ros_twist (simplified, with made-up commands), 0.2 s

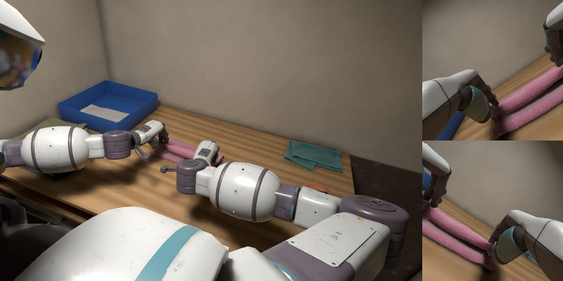R 718 -29 54, 56 -1 -83, 83 -1 56, 0, tips 23 51 151, 28 73 155, 6 67 153. L 745 188 56, 56 -5 -83, -82 7 -56, 0, tips 23 -47 154, 31 -66 156, 5 -62 153. Base. Camera 16 -247 683, 77 24 -58, 35 -93 9

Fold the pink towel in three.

right_twist: {linear: {x: -0.025, y: 0.002, z: -0.023}, angular: {x: 0.00, y: -0.09, z: 0.00}}
right_gripper: {position: 0.000}
right_thumb: {thumb_x: 0.000, thumb_y: 0.000, thumb_z: 0.000}
right_index: {index_x: 0.000, index_y: 0.000, index_z: 0.000}
right_middle: {middle_x: 0.000, middle_y: 0.000, middle_z: 0.000}
left_twist: {linear: {x: -0.021, y: -0.001, z: -0.023}, angular: {x: 0.01, y: -0.08, z: -0.01}}
left_gripper: {position: 0.000}
left_thumb: {thumb_x: 0.000, thumb_y: 0.000, thumb_z: 0.000}
left_index: {index_x: 0.000, index_y: 0.000, index_z: 0.000}
left_middle: {middle_x: 0.000, middle_y: 0.000, middle_z: 0.000}
cmd_vel: {linear: {x: 0.000, y: 0.000}, angular: {z: 0.00}}
